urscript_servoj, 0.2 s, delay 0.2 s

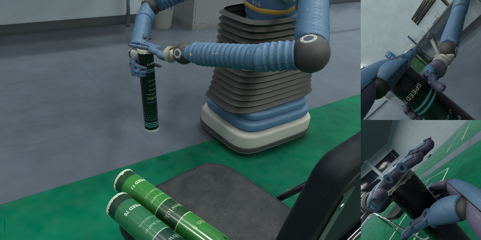R joints 71 50 -78 107 21 16 125, 683 -17 497, -25 97 2, 97 25 0, 66, tips 13 3 145, 22 85 143, 5 84 144, -11 87 139. L joints 99 46 -99 115 60 -7 9, 692 -31 490, 19 -51 -84, -24 80 -54, 32, tips 62 -120 83, 27 -161 111, 4 -172 118, -18 -163 112. Torso joints 52. Camera 1385 1251 1080, -49 -71 -50, -84 53 7
servoj([1.2434, 0.8691, -1.3553, 1.8673, 0.3692, 0.2855, 2.1861]) # right
rq_move(110) # right
set_thumb([0.013, 0.003, 0.145]) # right
set_index([0.022, 0.085, 0.143]) # right
set_middle([0.005, 0.084, 0.144]) # right
set_ring([-0.011, 0.087, 0.139]) # right
servoj([1.7252, 0.7990, -1.7196, 2.0152, 1.0418, -0.1253, 0.1605]) # left
rq_move(185) # left
set_thumb([0.062, -0.120, 0.083]) # left
set_index([0.027, -0.161, 0.111]) # left
set_middle([0.004, -0.172, 0.118]) # left
set_ring([-0.018, -0.163, 0.112]) # left
set_torso([0.052])

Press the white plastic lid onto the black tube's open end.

servoj([1.2365, 0.8695, -1.3442, 1.8690, 0.3663, 0.2854, 2.1735]) # right
rq_move(144) # right
set_thumb([0.015, 0.034, 0.146]) # right
set_index([0.022, 0.060, 0.139]) # right
set_middle([0.006, 0.074, 0.141]) # right
set_ring([-0.011, 0.081, 0.138]) # right
servoj([1.7174, 0.7937, -1.7359, 2.0015, 1.0485, -0.1088, 0.1562]) # left
set_ring([-0.019, -0.162, 0.113]) # left
